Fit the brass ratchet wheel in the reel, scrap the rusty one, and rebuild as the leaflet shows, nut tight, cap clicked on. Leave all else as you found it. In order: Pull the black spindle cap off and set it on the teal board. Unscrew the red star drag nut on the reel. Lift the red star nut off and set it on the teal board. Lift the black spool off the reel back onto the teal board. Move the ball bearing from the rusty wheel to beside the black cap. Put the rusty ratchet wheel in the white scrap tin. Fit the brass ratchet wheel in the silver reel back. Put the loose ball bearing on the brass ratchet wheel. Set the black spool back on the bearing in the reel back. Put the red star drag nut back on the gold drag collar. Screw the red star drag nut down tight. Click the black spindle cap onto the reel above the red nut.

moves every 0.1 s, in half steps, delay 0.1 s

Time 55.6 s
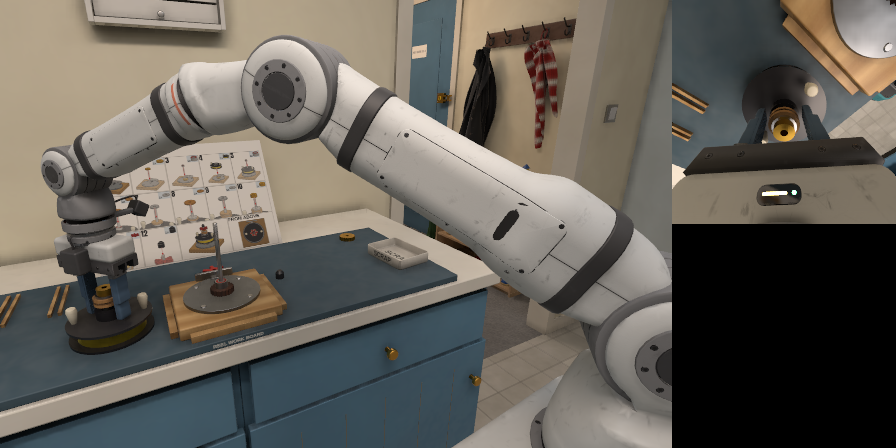C519 R406579387499600500595501468054e490495355

R502494499
R502478499
R502456499
R502426501502500499500
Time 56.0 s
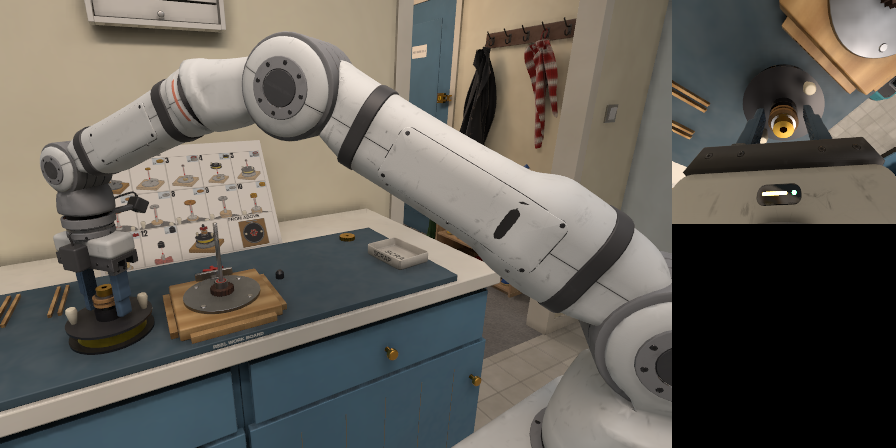C519 R406577387499600500595501468054e491495355

R507404504504500499500
R517390510508498498500
R530388516510496497500
R545390525515494494500
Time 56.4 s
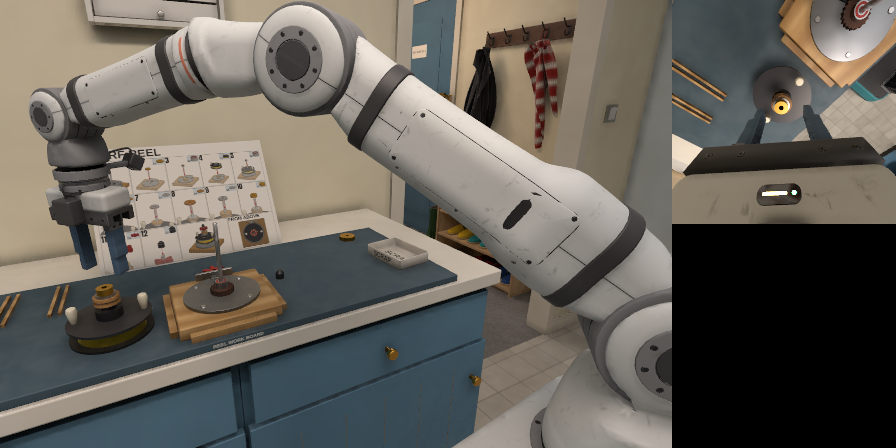C519 R409555389500600504595501470054e496486353

R555396530519494493481
R566404535523492493500
R574412539527492492500
R586426546531490491500
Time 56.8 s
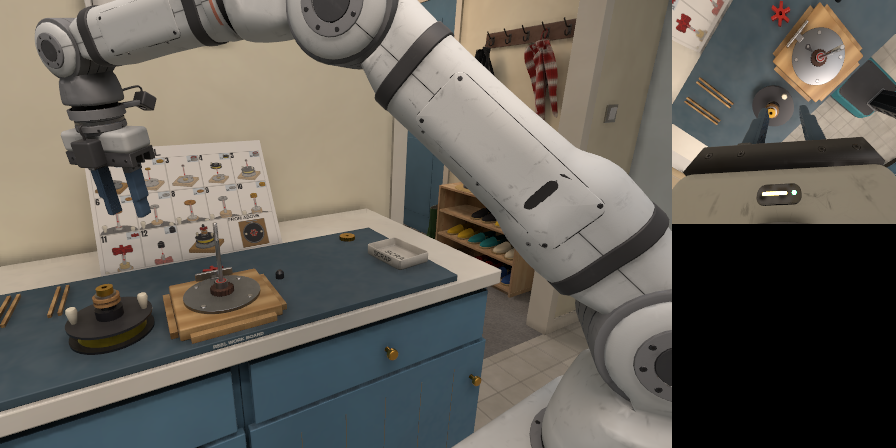C519 R420537395503598517597501474039e503478351

R589444549533488491500
R589478549533488492500
R581514543531490493500
R564558534524492495500
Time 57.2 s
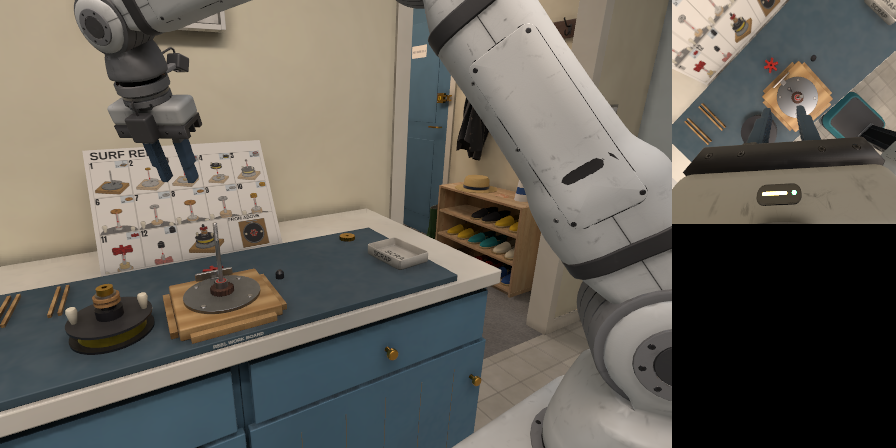C519 R438528404506592539598501482035e518464347

R542590523515494496500
R525610514510498497500
R512616507506500498500
R504612501
